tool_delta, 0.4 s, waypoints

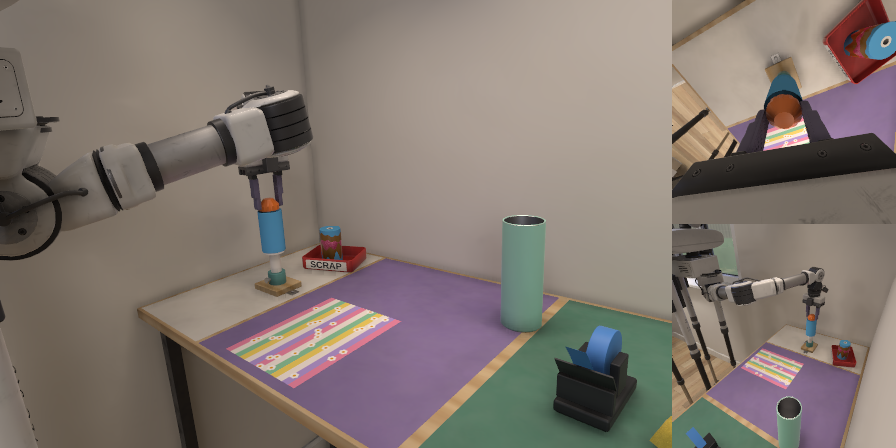R -178 214 1064, 0 100 0, 81 0 58, 46. Base. Camera 1232, -2 25 97, 100 7 0

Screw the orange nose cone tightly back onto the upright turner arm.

R499498501500500612491 B500500500
